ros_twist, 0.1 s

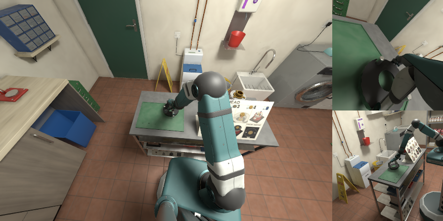R 533 300 42, 0 0 -100, 86 51 0, 96, tips 16 -25 116, 21 117 117, 4 116 120. Base. Camera 9 193 796, 55 15 -82, 27 -96 0

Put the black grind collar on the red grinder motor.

twist: {linear: {x: 0.102, y: -0.145, z: 0.104}, angular: {x: -0.01, y: -0.01, z: -0.32}}
gripper: {position: 0.096}
thumb: {thumb_x: 0.000, thumb_y: 0.000, thumb_z: 0.000}
index: {index_x: 0.000, index_y: 0.000, index_z: 0.000}
middle: {middle_x: 0.000, middle_y: 0.000, middle_z: 0.000}
cmd_vel: {linear: {x: 0.000, y: 0.000}, angular: {z: 0.00}}
